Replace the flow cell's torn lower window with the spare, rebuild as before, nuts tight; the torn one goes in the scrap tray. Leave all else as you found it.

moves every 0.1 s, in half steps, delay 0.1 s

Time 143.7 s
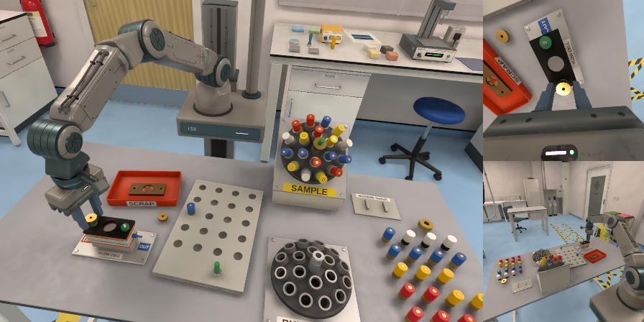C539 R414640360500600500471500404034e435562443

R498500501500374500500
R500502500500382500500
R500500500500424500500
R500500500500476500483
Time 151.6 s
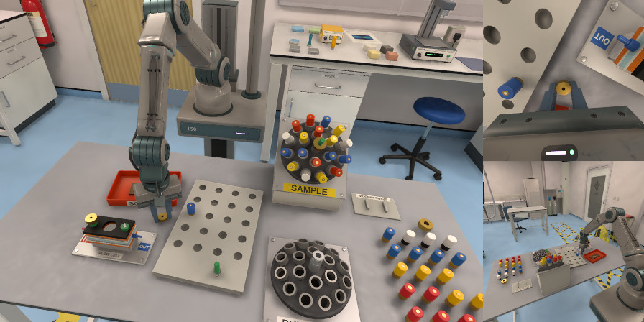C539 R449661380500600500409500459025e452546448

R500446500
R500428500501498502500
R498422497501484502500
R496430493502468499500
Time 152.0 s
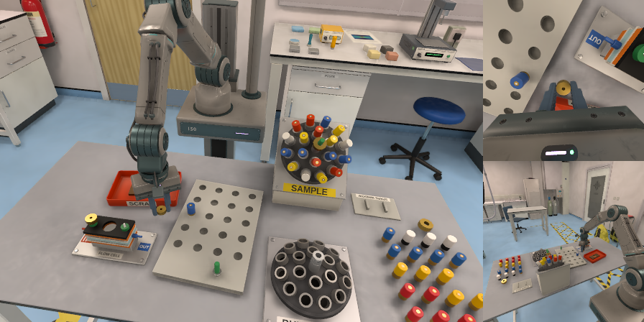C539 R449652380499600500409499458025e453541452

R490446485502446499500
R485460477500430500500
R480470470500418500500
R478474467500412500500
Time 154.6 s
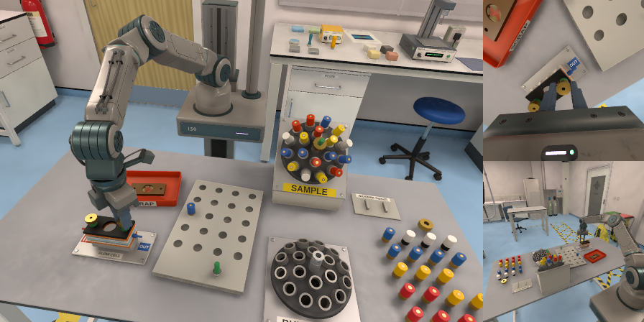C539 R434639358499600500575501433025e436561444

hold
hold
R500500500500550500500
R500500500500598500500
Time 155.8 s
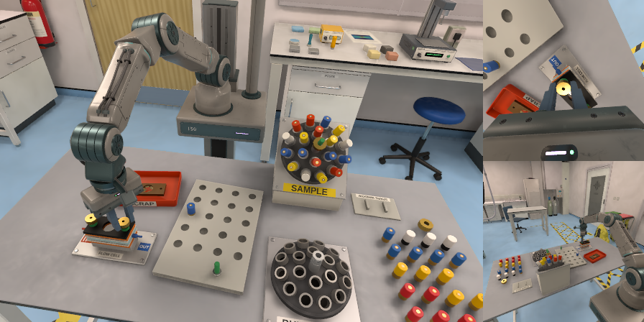C539 R434639358500600501426500432025e445557442

R500500500500628500500
R500500500500626500500
R500500500500626500500
R500500500500626500500
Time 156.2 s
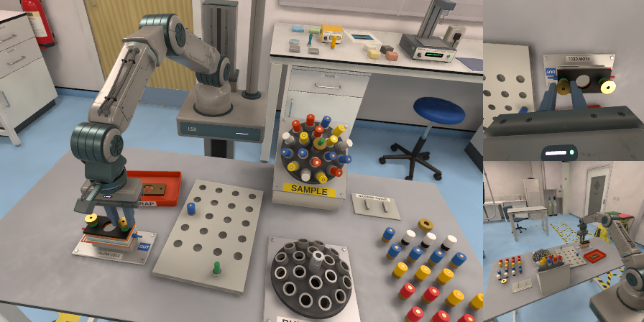C539 R434640358500600501401500516025e450556441

R500500500500626500500
R500502500500626500500
R500502500500626500500
R500502500500628500500
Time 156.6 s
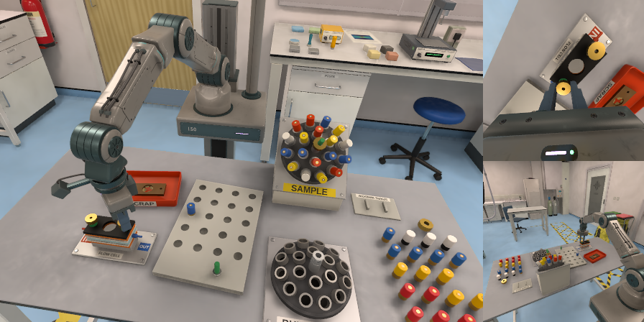C539 R434640358500600501450499587025e456556439

R500502500500628500500
R500502500500626500500
R500502500500626500500
R500502500500626500500
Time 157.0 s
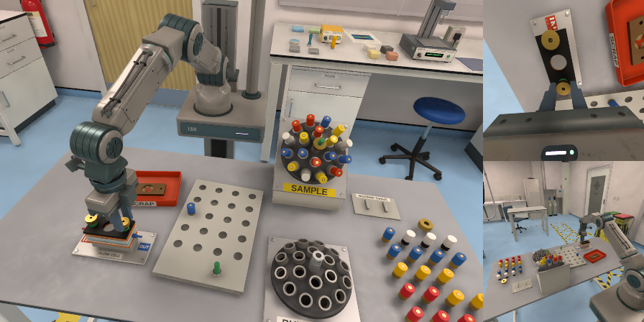C539 R434640358500600501537500593025e461557438

R500502500500626500500
R500502500500618500500
R500502500500578500500
R500502500500524500510
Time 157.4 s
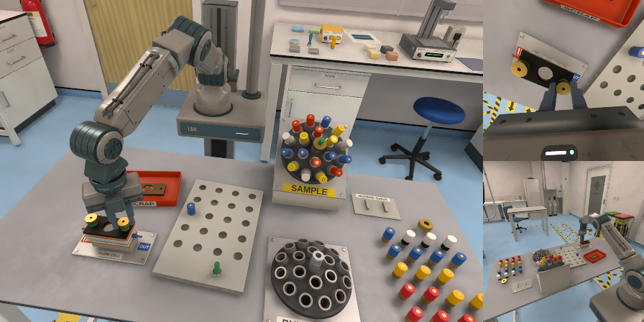C539 R434640358500600500595500531025e467558436

R500502500500456500509
R500500500500404500500
R498498501500378500500
R498498501500374500500
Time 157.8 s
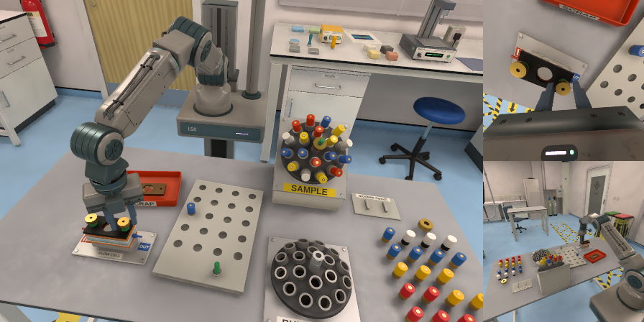C539 R434640358500600501588500548034e466558436

R500500500500374500500
R500498500500372500500
R500498500500372500500
R500498500500374500500e465496509
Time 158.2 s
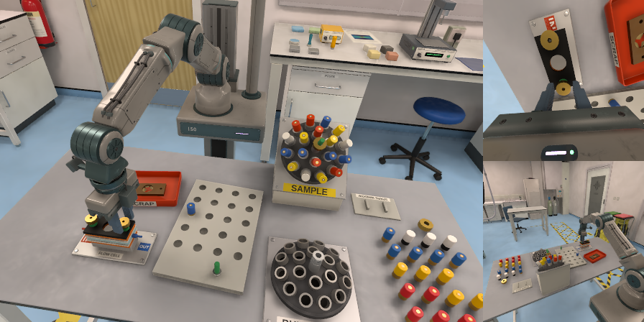C539 R434640358500600501517499599034e460557438

R500500500500374500500
R498500501500374500500
R500500500500374500500
R502500499500374500500
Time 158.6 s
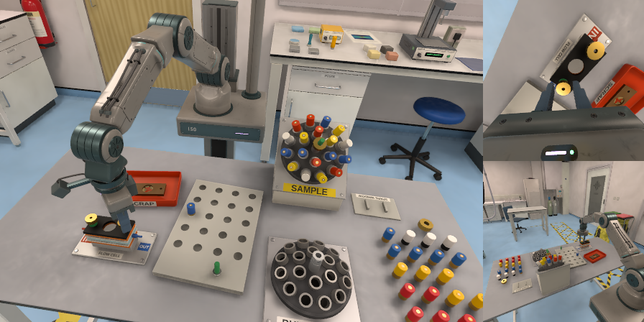C539 R434640358499600500434499575034e454556440

R500500500500374500500
R500500500500374500500
R501500502500374500500
R500500500500374500500
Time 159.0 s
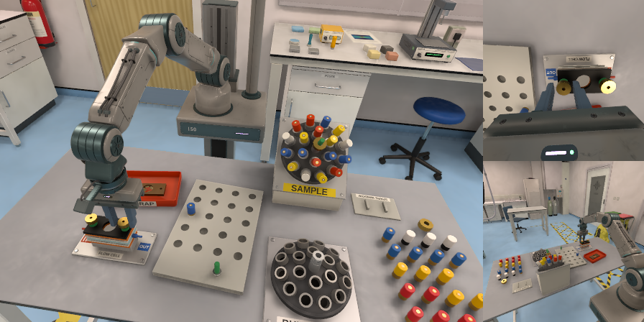C539 R434640358500600500400500495034e449556441

R498500501501374502500
R498500501501372502500
R500500500500372500500
R500500500500374500500
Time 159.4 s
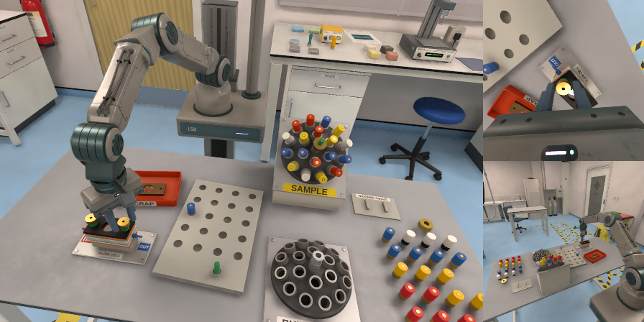C539 R434640358499600501442500419034e444558442

R500500500500374500500
R500500500500374500500
R500500500500374500500
R500500500500382500500
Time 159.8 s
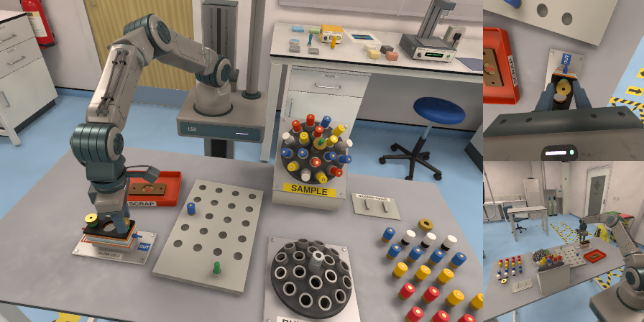C539 R434640358499600500527501404034e439560443

R500500500500424500500
R500498500500478500486
R500500500500544500500
R500500500500596500500e512492499
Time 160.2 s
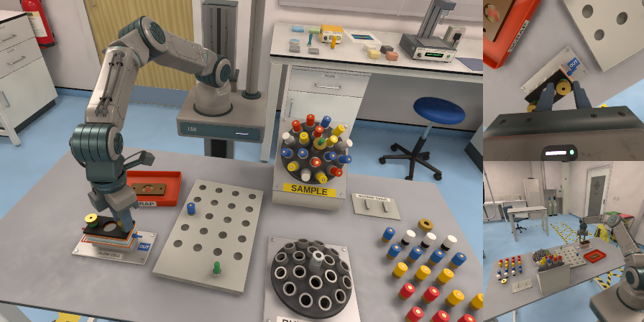C539 R434640358499600500573501432032e436561443

R500500500500622500500
R500500500500626500500
R500500500500626500491
R500500500500626500500
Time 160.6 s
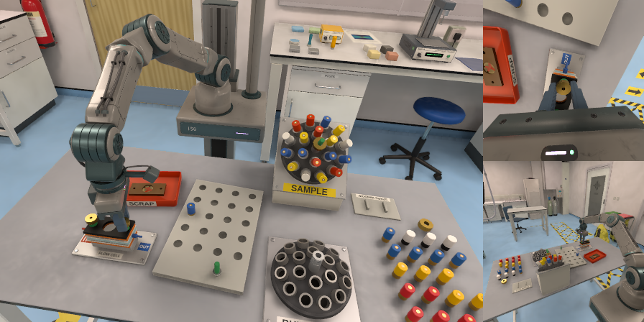C539 R434640358500600501507501400025e439559443

R500500500500626500500
R500500500500628500500
R500500500500628500500
R500500500500626500500
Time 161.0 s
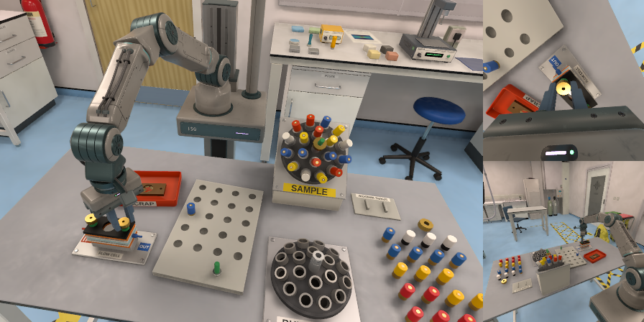C539 R434640358500600501426500433025e445557442

R500500500500626500500
R500500500500626500500
R500500500500626500500
R500500500500626500500
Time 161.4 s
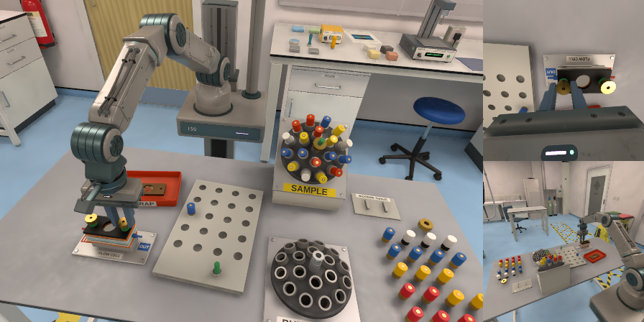C539 R434640358500600500401500516025e450556440

R500500500500628500500
R500500500500628500500
R500500500500626500500
R500500500500626500500
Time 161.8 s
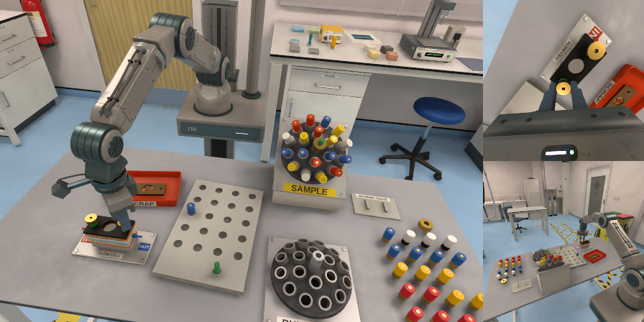C539 R434640358500600500451499587025e456556439

R500500500500626500500
R500502500500626500500
R500502500500626500500e520506494
R500502500500626500500
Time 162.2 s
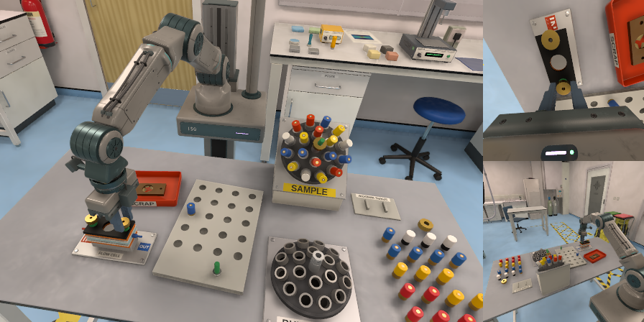C539 R434640358500600500537500593025e462557438

R500502500500626500500
R500502500500620500500
R500500500500578500500
hold
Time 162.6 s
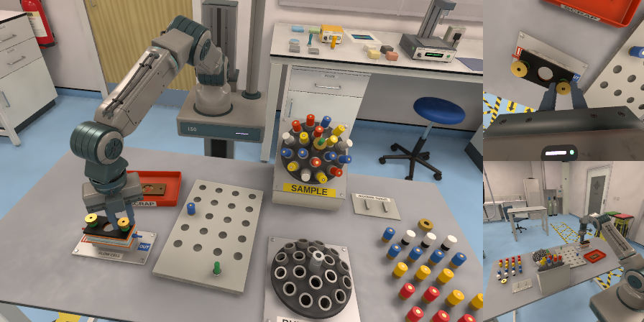C539 R434640358500600500595500530025e466558436

hold
R500500500500500500500
hold
R500500500500500500510
R500500500500500500509
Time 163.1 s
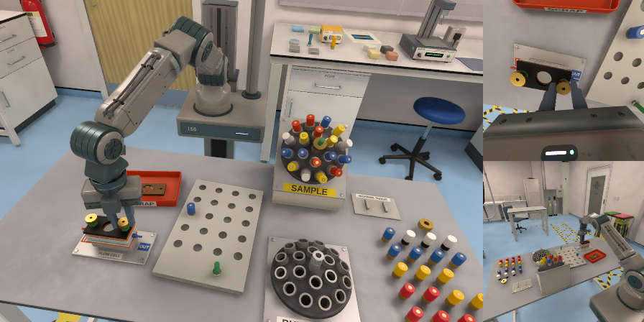C539 R434640358500600500599500517025e467558436

hold
hold
R500500500500492500500
R500500500500450500500
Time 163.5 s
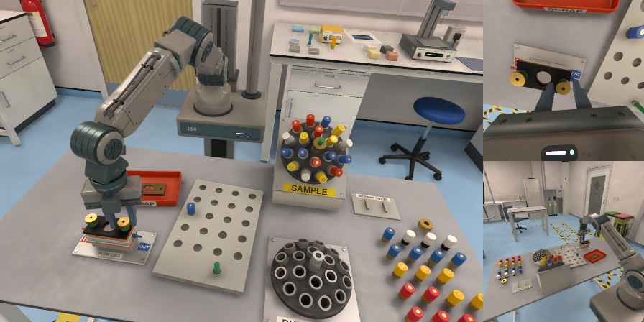C539 R434640358500600500598500517034e467558436

R498500501500404500500
R498500501500380500500
R500500500500374500500
R500500500500374500500
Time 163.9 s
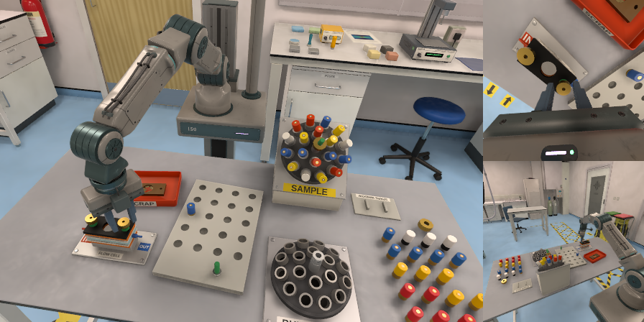C539 R434640358500600500567500574034e464557437

R500498500500374500500
R500498500500374500500
R500498500500374500500
R500500500500374500500
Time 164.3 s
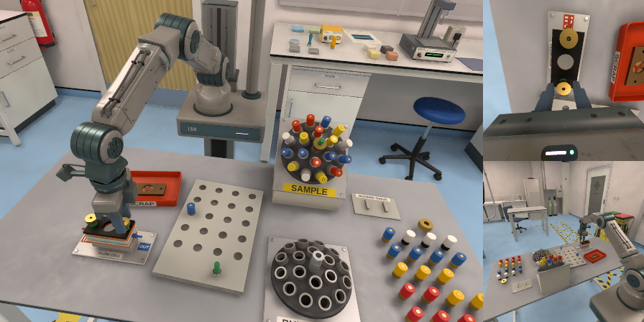C539 R434640358500600500484500599034e459556438

R500500500500372500500
R500500500500372500500
R498500501500374500500
R501500502500374500500
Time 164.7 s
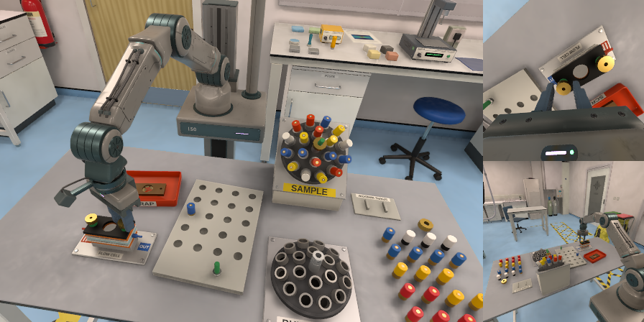C539 R434640358500600500412500548034e453556440

R501500502500374500500
R500500500500374500500
R498500501501374502500e468508507
R500500500500374500500
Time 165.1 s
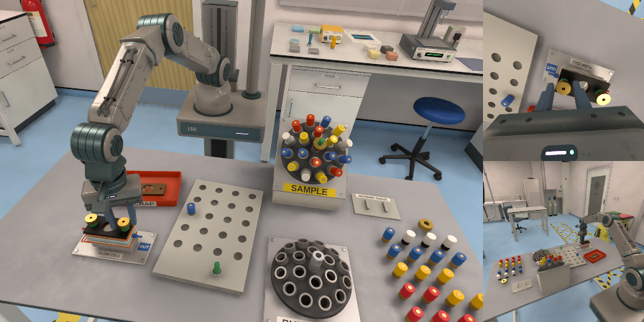C539 R434640358500600500407500462034e448557441

R500500500500374500500
R500500500500374500500
R500500500500374500500
R500500500500374500500
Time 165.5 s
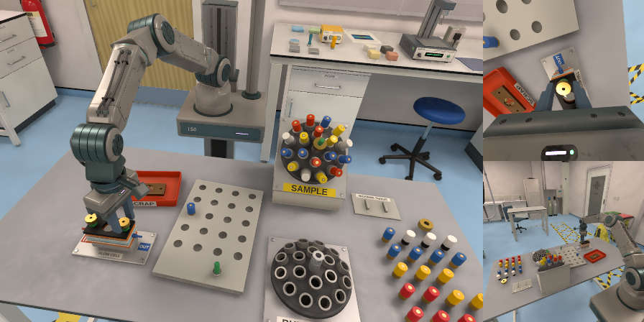C539 R434640358500600501472501404034e442559442

R500500500500374500500
R500500500500372500500
R500500500500380500500
R498500501500424500500
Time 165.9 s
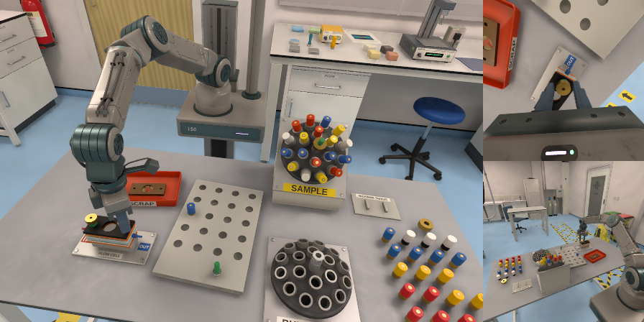C539 R434640358499600501558501418034e437561443

R500500500500478500485
R500500500500544500500
R500500500500596500500
R500500500500622500500
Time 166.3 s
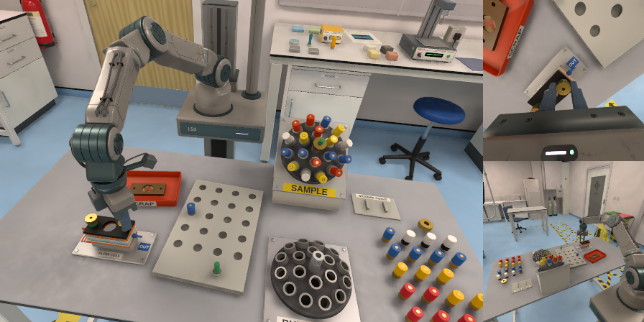C539 R434640358500600501559501419025e436561443

R500500500500628500492
R500500500500628500500
R500500500498626501500
R500500500498626501500e519490497
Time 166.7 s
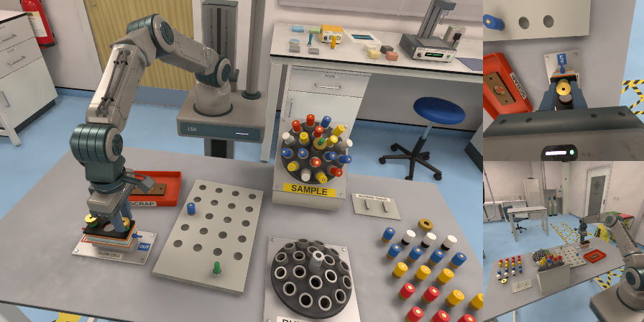C539 R434640358500600501473501404025e441559442

R500500500500626500500
R500500500500626500500
R500500500500626500500
R500500500500626500500
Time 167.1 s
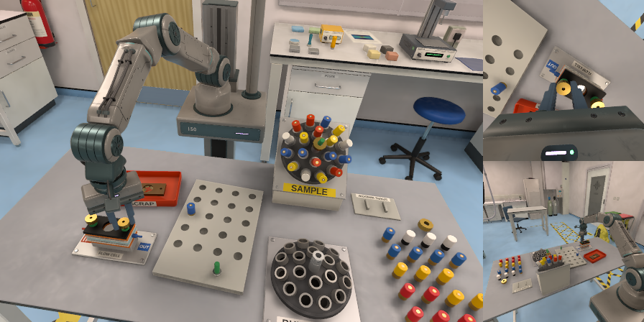C539 R434640358500600500408500461025e446557441

R500500500500628500500
R500500500500628500500
R500500500500626500500
R500500500500626500500
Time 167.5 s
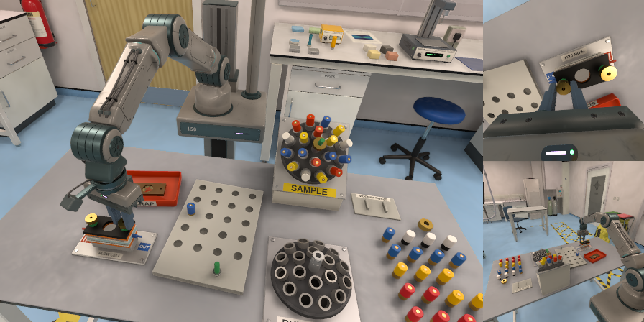C539 R434640358500600500412500548025e452556440

R500500500500626500500
R500500500500626500500
R500502500500626500500
R500502500500626500500
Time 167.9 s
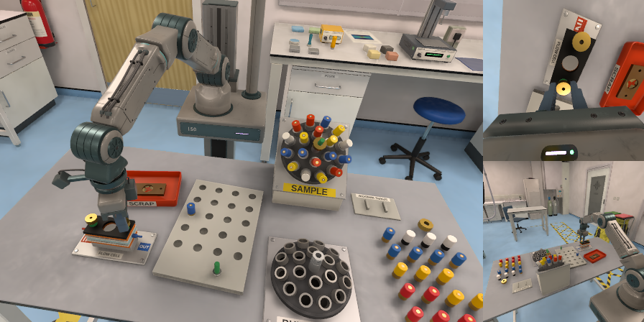C539 R434640358500600500482500598025e457556439

R500502500500626500500
R500502500500628500500
R500502500500628500500
R500502500500626500500
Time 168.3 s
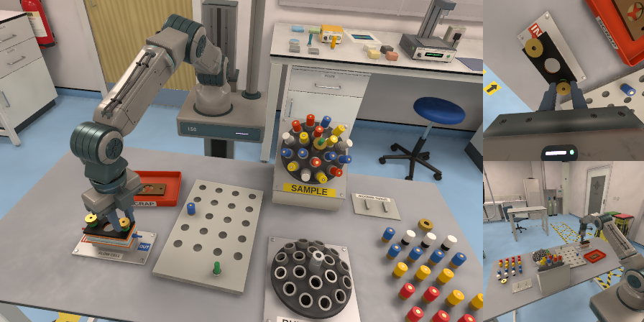C539 R434640358500600500566500575025e463557437

R500502500500618500500
R500502500500576500500
R500500500500524500510
R500500500500456500509
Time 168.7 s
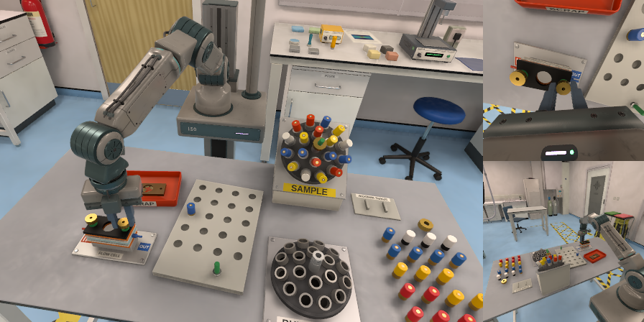C539 R434640358500600500598500518025e467558436

R500500500500404500500
R500500500500378500500
R498500501500374500500
R500500500500374500500
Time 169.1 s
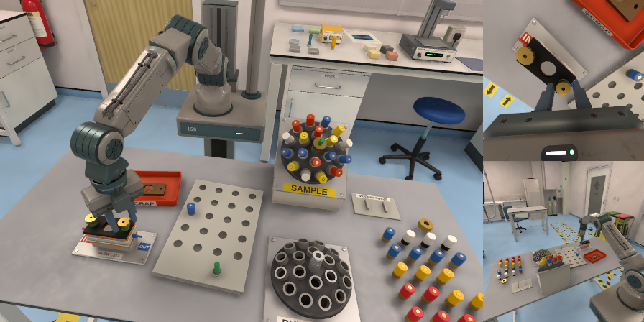C539 R434640358500600500567500574034e464557437

R500498500500374500500
R500498500500374500500e468494509
R498500501500372500500
R500500500500372500500
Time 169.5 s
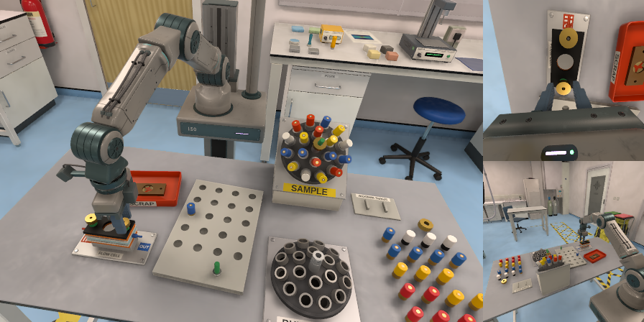C539 R434640358500600500484500599034e459556438

R500500500500374500500
R500500500500374500500
R498500501500374500500
R500500500500374500500
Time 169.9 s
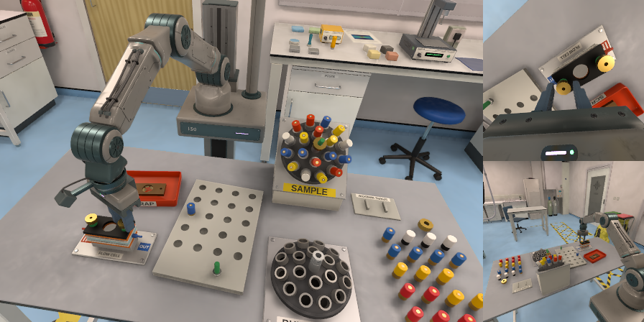C539 R434640358500600500413500548034e453556440

R500500500500374500500
R500500500500374500500
R500500500500374500500
R500500500500374500500
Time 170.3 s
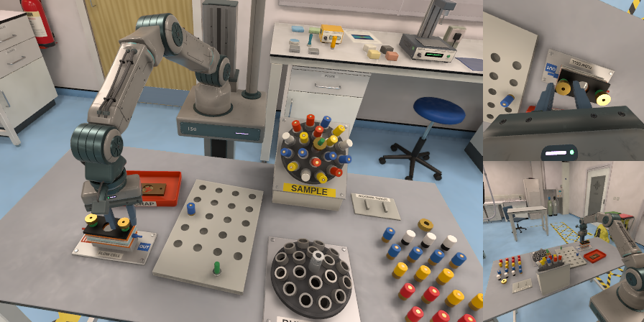C539 R434640358500600500407500462034e448557441

R500500500500374500500
R498500501500374500500
R500500500500374500500
R500500500498372501500e470510505
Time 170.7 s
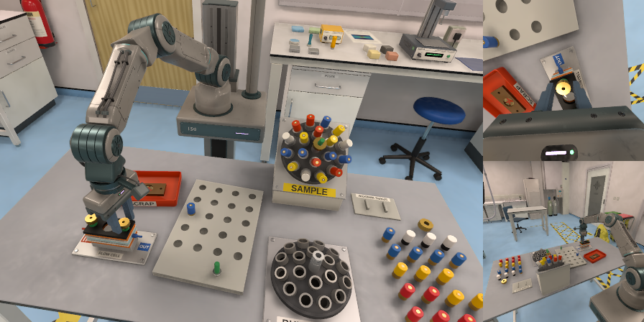C539 R434640358500600501472501404034e442558442

R500498500498372501500
R501500502500374500500
R501500502500382500500
R500500500500424500500
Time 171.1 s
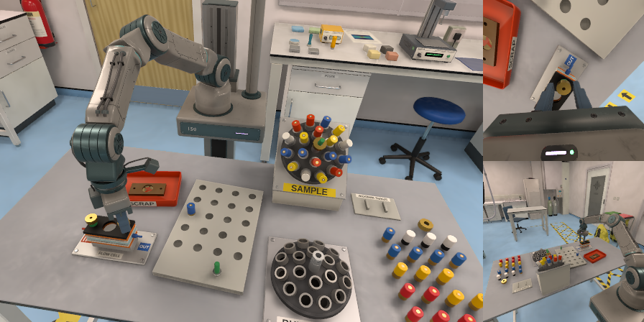C539 R434640358500600500557501418034e437560443

R500498500500470500500
hold
R500502500500500500500
hold
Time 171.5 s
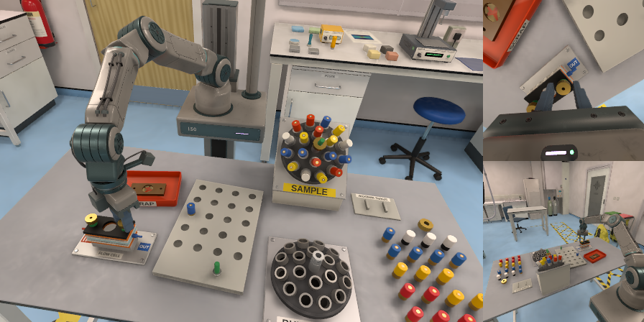C539 R434640358500600500575501434034e435561443

R500500500500500500485
hold
hold
hold
